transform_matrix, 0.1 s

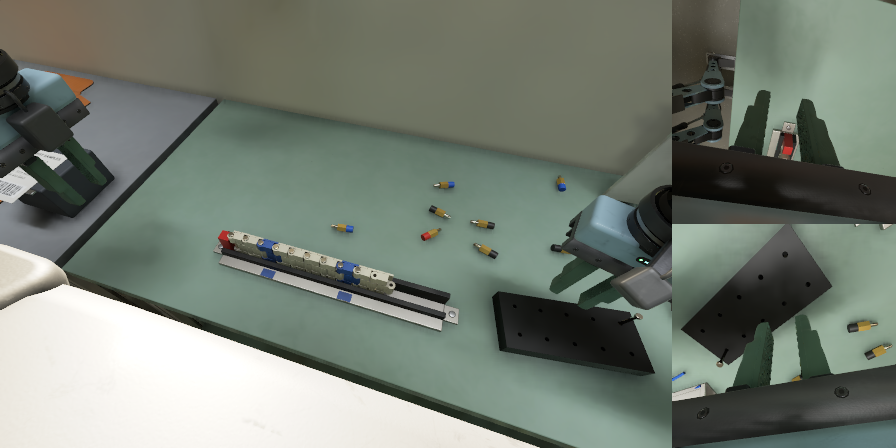R 412 -215 95, 0 1 -100, 34 94 1, 22. L 340 409 156, 0 0 -100, 100 -1 0, 26. Base. Head 17 54. Camera 190 22 432, 56 17 -81, 30 -95 0
right matrix: -0.941 0.339 0.000 0.412 0.339 0.941 0.007 -0.215 0.003 0.006 -1.000 0.095; gripper: 0.022
left matrix: 0.008 1.000 0.002 0.340 1.000 -0.008 -0.001 0.409 -0.001 0.002 -1.000 0.156; gripper: 0.026
base: 0.000 0.000 0.000
head: 0.302 0.949

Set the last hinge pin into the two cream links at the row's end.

right matrix: -0.940 0.340 -0.001 0.420 0.340 0.940 0.002 -0.270 0.002 0.002 -1.000 0.092
left matrix: 0.008 1.000 0.002 0.340 1.000 -0.008 0.000 0.410 0.000 0.002 -1.000 0.156
head: 0.301 0.947
